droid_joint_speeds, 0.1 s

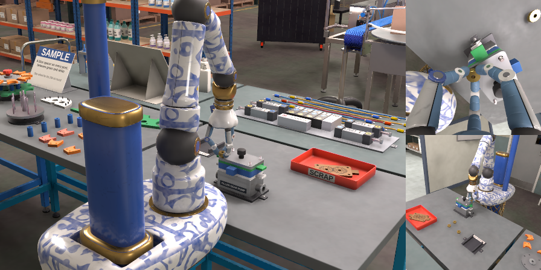R joints -20 9 -5 131 2 41 76, 374 86 132, 0 0 -100, 47 -88 0, 18, tips 0 -16 146, 15 4 145, -14 12 146. Torso joints 579. Base. Camera -877 -814 784, 73 58 -36, 62 -78 1

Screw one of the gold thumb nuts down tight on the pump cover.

[0.00, 0.00, 0.00, 0.00, 0.00, 0.00, 0.00, 0.98, -0.005, -0.100, 0.060, 0.150, -0.024, 0.085, -0.091, 0.149, 0.105, 0.000, 0.000, 0.000, 0.00]
